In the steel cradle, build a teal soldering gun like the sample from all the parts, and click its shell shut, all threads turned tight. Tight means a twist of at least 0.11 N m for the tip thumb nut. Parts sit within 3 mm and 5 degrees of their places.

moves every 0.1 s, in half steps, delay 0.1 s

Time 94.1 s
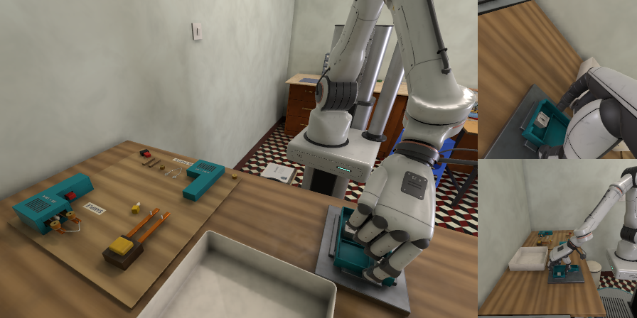C531 R566599321481598510456501410044t522522676i522611678m509564590r485560580l469559573e587468426

Rt500499500i500501500
Rt500499500i500501500
Rt500499500i500502500
Rt500498500i500502500
Rt500495500i500505500m500499505r500499502l500499502
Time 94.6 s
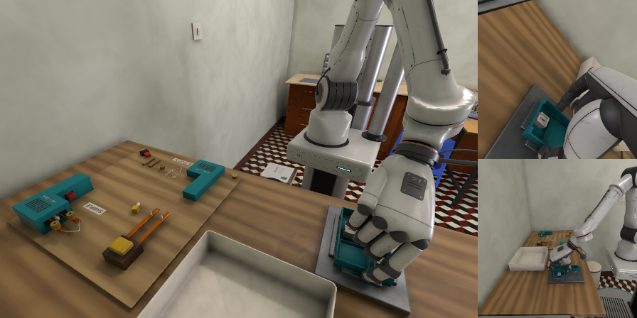C531 R566599321481598511456501410048t522519676i521613678m509564590r485560580l469559573e587468426

Rm500498509r501496505l501496504
R499498503m500498510r500498508l501497507
Rm499500508r500499506l501499504
Rt500499500i500501500m499500506r500500504l501500503
Rm500500504r500500503l501500502
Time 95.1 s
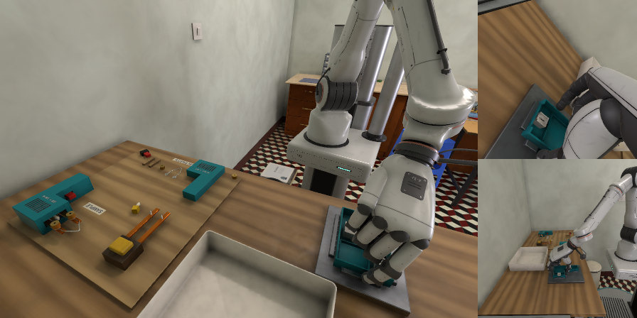C531 R566599321481598511456501410054t522515676i521618678m509561601r486557588l469556579e587468426

Rr500500503l500500502
Rm500500501r500500503l500500503
Rr500500503
Rr500500503l501500503
hold
R499490503t500505500i500495500
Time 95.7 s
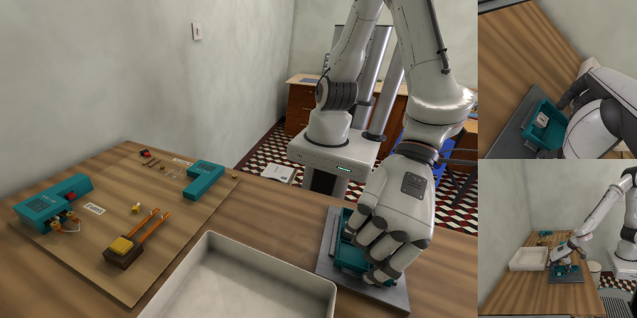C531 R566599321481598511456501410055t522514676i521619678m509561605r486557593l469555584e587468426

R499466503t500508496i500489491
R487446499498500501500t500512488i500487486
R455440489494502500500t501511483i502489481
R425446481491502499500t500504490i502491487
R408460481490504497500t501504491i501497494
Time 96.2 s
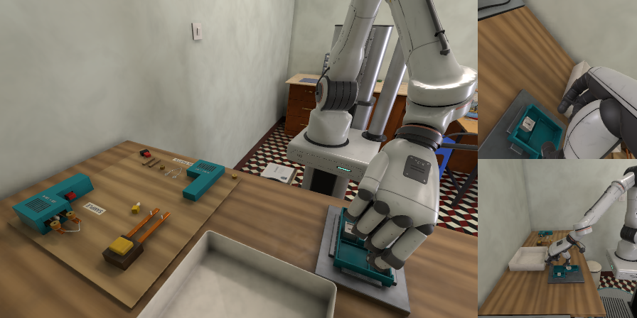C531 R561589319481598508456499410033t522528665i522603663m509561605r486557594l470556585e586467431

R397470483489504500500t501507494i499502501
R395478488488504502500t501511494i500498499m500500499r500500499l500500499
R395484493490504502500t500499500i501498499m500500501l501500500
R393486500491504504500t500500499i500497499l501500500
R391488505491504504500t500498501i501496499m500501500
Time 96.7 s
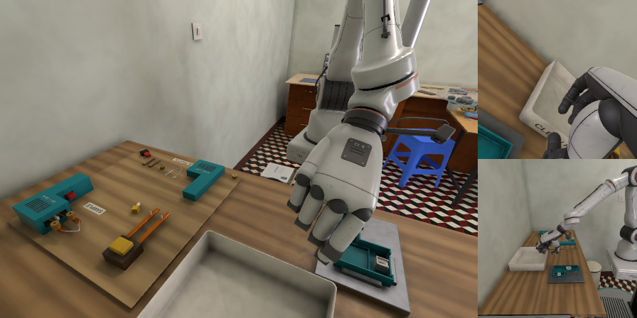C531 R531581314482598500453491412024t523535656i524598656m509561605r486557593l470556584e579467431

R393490511493504505500t501509498i502490497m500500496r500500496l500501497
R393490517495506504500t501501499i500501500m500501500r500500501l500500501
R393492523495506504500m500500502r500500501l500500501
R395494529496504506500i499505502
R395494533498504505500
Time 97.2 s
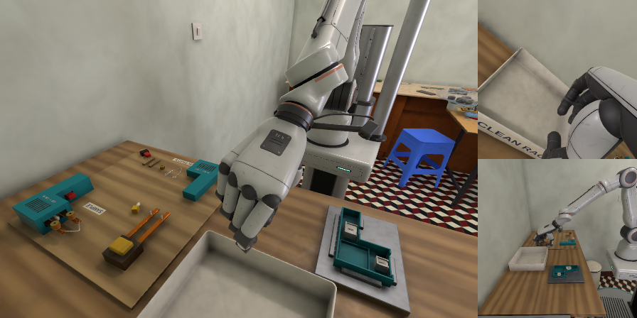C531 R505580316480598496449486415021t524537654i524596656m509562605r486557593l470556584e573468429

R397494539500506504500
R398494543500506504500
R404496547501504504500
R405496553502504506500
R405498559502506506500
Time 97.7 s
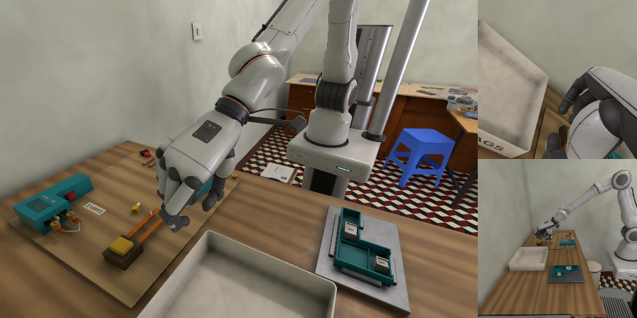C531 R475579327477597496446484417022t524536654i524597657m509562606r486557594l470556584e563471428

R411500564501506504500
R412500567501504504500
R416502572502504506500
R422504572502504506500
R426504577501504504500
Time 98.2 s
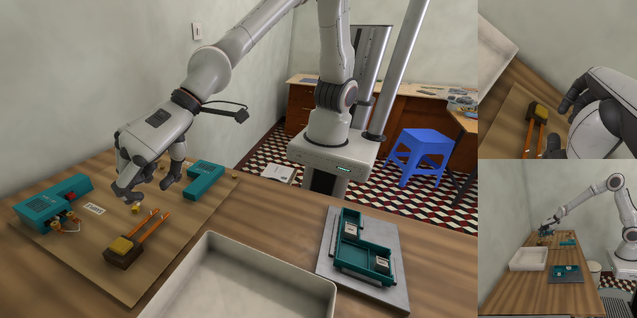C531 R452580343474597499443484420022t524536654i524597657m509562606r486557594l470556584e556473429

R429506583503506503500
R433504583503506503500
R438506585503504503500
R441506588505504502500
R447506591505506502500
